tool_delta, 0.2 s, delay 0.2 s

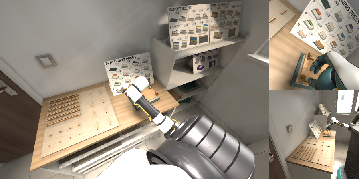R 16 583 478, 12 99 -9, -25 12 96, 16, tips 15 32 124, 23 63 125, 7 63 125, -10 40 66, -22 39 60. Base. Head -40 46. Camera 707, 0 72 69, 100 0 0

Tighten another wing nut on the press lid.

R506501500507491412502t500498501i500501500m500501500r500500500l500500500 B500500500
